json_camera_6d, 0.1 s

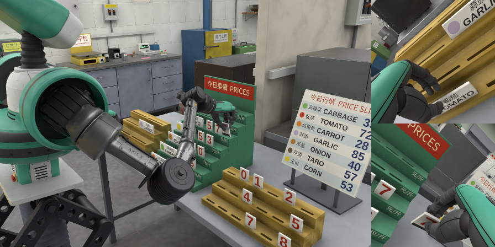R 149 9 1155, 30 79 53, 72 -55 42, 2, tips 14 37 124, 24 53 126, 6 54 125, -10 43 56, -22 42 51. L -369 32 1608, 18 87 46, -76 42 -50, 18, tips 15 -31 125, 24 -63 126, 6 -63 125, -10 -40 66, -22 -39 60. Base. Camera 662, -3 -94 -35
{"right": {"position": [0.149, 0.009, 1.155], "rotation": [-0.621, -0.256, 0.741, 0.723, -0.553, 0.415], "gripper": 0.002, "thumb": [0.014, 0.037, 0.124], "index": [0.024, 0.053, 0.126], "middle": [0.006, 0.054, 0.125], "ring": [-0.010, 0.043, 0.056], "little": [-0.022, 0.042, 0.051]}, "left": {"position": [-0.369, 0.032, 1.608], "rotation": [0.625, 0.260, -0.736, -0.760, 0.420, -0.496], "gripper": 0.018, "thumb": [0.015, -0.031, 0.125], "index": [0.024, -0.063, 0.126], "middle": [0.006, -0.063, 0.125], "ring": [-0.010, -0.040, 0.066], "little": [-0.022, -0.039, 0.060]}, "base": [0.000, 0.000, 0.000]}

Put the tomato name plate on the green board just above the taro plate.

{"right": {"position": [0.147, -0.028, 1.199], "rotation": [-0.621, -0.261, 0.739, 0.734, -0.524, 0.432], "gripper": 0.000, "thumb": [0.016, 0.049, 0.120], "index": [0.022, 0.047, 0.123], "middle": [0.006, 0.049, 0.123], "ring": [-0.010, 0.044, 0.055], "little": [-0.022, 0.042, 0.051]}, "left": {"position": [-0.369, 0.032, 1.609], "rotation": [0.624, 0.259, -0.737, -0.760, 0.421, -0.496], "gripper": 0.018, "thumb": [0.015, -0.030, 0.125], "index": [0.024, -0.063, 0.126], "middle": [0.006, -0.063, 0.125], "ring": [-0.010, -0.040, 0.066], "little": [-0.021, -0.039, 0.060]}, "base": [0.000, 0.000, 0.000]}
